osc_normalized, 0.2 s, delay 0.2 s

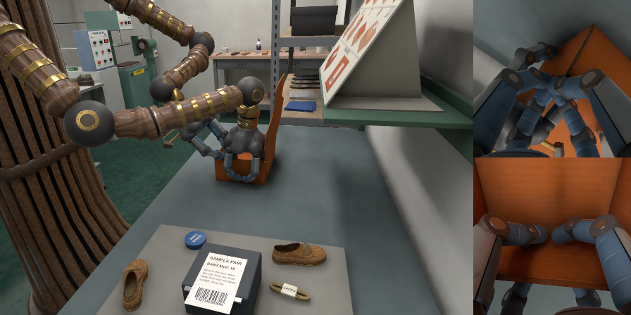R 667 15 25, -10 3 -99, 70 -71 -9, 17, tips 0 -21 173, 17 -4 170, -3 15 170, -17 1 171. L 605 20 98, 70 -8 -71, -70 12 -70, 0, tips 0 4 172, 11 -2 177, 1 -10 175, -11 -2 177. Base. Camera 855 -794 500, -22 87 -44, 97 23 -4

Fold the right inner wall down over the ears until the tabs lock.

[0.000, 0.000, 0.000, 0.000, 0.000, 0.000, 0.48, 0.000, -0.022, 0.011, 0.033, 0.008, 0.019, 0.003, 0.040, 0.016, -0.038, -0.006, 0.015, 0.000, 0.000, 0.000, 0.000, 0.000, 0.000, 1.00, 0.000, -0.044, -0.031, -0.055, 0.000, -0.056, 0.000, 0.062, -0.055, 0.062, 0.000, -0.056, 0.000, 0.000, 0.000]
